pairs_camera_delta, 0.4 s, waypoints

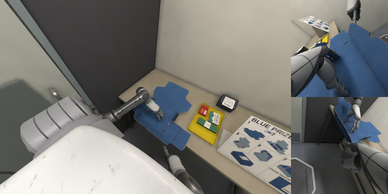R 145 421 594, 0 68 73, -9 -73 68, 0, tips 29 91 94, 29 157 102, 6 43 70, -11 41 64. L 65 153 800, 3 65 76, -86 -38 36, 104, tips 9 10 132, 25 -112 135, 6 -113 135, -11 -113 132. Base. Head 39 50. Camera 1506, 0 -65 -76

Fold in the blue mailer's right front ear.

R: position x=-1 y=-1 z=+3 rotation rx=-0.1 ry=+0.3 rz=+0.2 thumb thumb_x=-1 thumb_y=-1 thumb_z=+1 index index_x=+0 index_y=+1 index_z=-1 middle middle_x=+1 middle_y=+0 middle_z=+0 ring ring_x=+0 ring_y=+0 ring_z=+0 | L: position x=-1 y=+6 z=+6 rotation rx=-0.2 ry=-1.0 rz=+0.3 grip=-1 thumb thumb_x=+1 thumb_y=-4 thumb_z=+1 index index_x=+0 index_y=+0 index_z=+0 middle middle_x=-1 middle_y=-3 middle_z=+1 ring ring_x=+0 ring_y=+0 ring_z=+0 | base forward=+0 left=+0 turn_left=+0.0
